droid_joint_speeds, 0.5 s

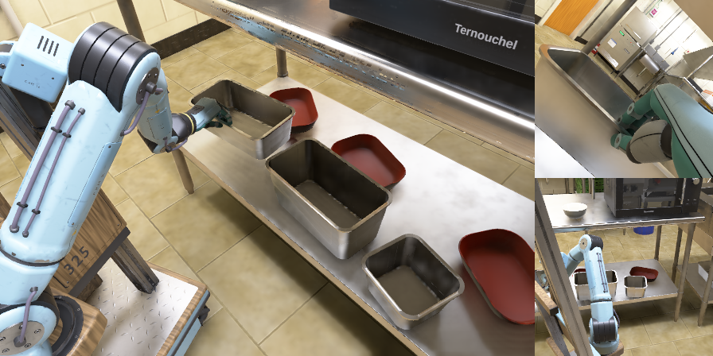R joints -62 42 41 122 26 -58 -43, 300 605 192, 17 53 -83, 7 83 55, 0, tips 17 42 124, 22 55 126, 5 53 125, -12 51 122, -27 49 109. Torso joints 145. Camera 871 -132 866, -36 61 -71, 90 42 -10

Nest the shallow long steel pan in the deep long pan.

[0.11, -0.08, 0.04, 0.09, -0.13, 0.10, 0.05, 1.00, 0.000, 0.000, 0.000, 0.000, 0.000, 0.000, 0.000, 0.000, 0.000, 0.000, 0.000, 0.000, 0.000, 0.000, 0.000, 0.000]
